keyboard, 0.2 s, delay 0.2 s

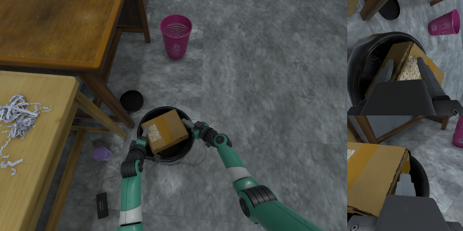R 54 763 265, -60 55 58, 76 17 62, 0. L -140 745 193, 3 71 71, 32 -68 67, 50. Base. Head -24 69. Camera 1223, 0 93 36, 100 0 0

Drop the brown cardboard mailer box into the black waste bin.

L> x2
